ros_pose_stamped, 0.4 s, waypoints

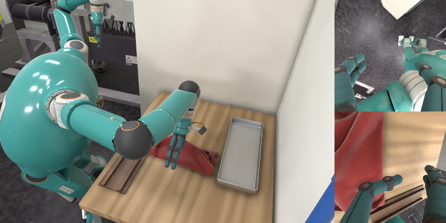R 408 -374 928, -24 -33 -91, -53 -74 41, 48, tips 0 14 129, 12 80 144, -12 79 144. L 197 327 1101, -10 -1 -99, -1 -100 1, 106, tips 0 62 145, 12 -61 146, -12 -61 146. Base. Camera 209 -950 1583, 21 77 -60, 97 -26 1
right_pose: {position: {x: 0.4076, y: -0.3742, z: 0.9277}, orientation: {x: 0.930, y: -0.301, z: -0.065, w: 0.198}}
right_gripper: {position: 0.0481}
right_thumb: {thumb_x: 0.0000, thumb_y: 0.0143, thumb_z: 0.1287}
right_index: {index_x: 0.0115, index_y: 0.0795, index_z: 0.1442}
right_middle: {middle_x: -0.0115, middle_y: 0.0794, middle_z: 0.1443}
left_pose: {position: {x: 0.1968, y: 0.3273, z: 1.1014}, orientation: {x: 0.999, y: -0.004, z: -0.050, w: 0.005}}
left_gripper: {position: 0.1065}
left_thumb: {thumb_x: 0.0000, thumb_y: 0.0622, thumb_z: 0.1453}
left_index: {index_x: 0.0115, index_y: -0.0615, index_z: 0.1461}
left_middle: {middle_x: -0.0115, middle_y: -0.0613, middle_z: 0.1463}
base: {forward: 0.0000, left: 0.0000, turn_left: 0.000}

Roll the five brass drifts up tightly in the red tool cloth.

right_pose: {position: {x: 0.4458, y: -0.3273, z: 0.9236}, orientation: {x: 0.931, y: -0.301, z: -0.065, w: 0.198}}
right_gripper: {position: 0.0487}
right_thumb: {thumb_x: 0.0000, thumb_y: 0.0144, thumb_z: 0.1285}
right_index: {index_x: 0.0115, index_y: 0.0791, index_z: 0.1441}
right_middle: {middle_x: -0.0115, middle_y: 0.0787, middle_z: 0.1442}
left_pose: {position: {x: 0.1971, y: 0.3275, z: 1.1010}, orientation: {x: 0.999, y: -0.009, z: -0.049, w: 0.006}}
left_gripper: {position: 0.1069}
left_thumb: {thumb_x: 0.0000, thumb_y: 0.0629, thumb_z: 0.1451}
left_index: {index_x: 0.0115, index_y: -0.0609, index_z: 0.1465}
left_middle: {middle_x: -0.0115, middle_y: -0.0618, middle_z: 0.1471}
base: {forward: -0.0005, left: -0.0004, turn_left: 0.000}
